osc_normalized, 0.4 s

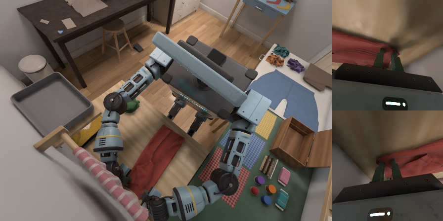R 626 -46 778, -4 39 -92, -100 -2 4, 20. L 626 68 778, -3 -40 -92, 100 3 -5, 21. Base. Camera 616 47 1709, -46 -17 -87, -56 82 14

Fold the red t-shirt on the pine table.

[-0.031, -0.002, -0.005, 0.000, 0.000, 0.000, 0.81, -0.022, -0.001, -0.003, 0.007, -0.002, -0.002, 0.84, 0.000, 0.000, 0.000]
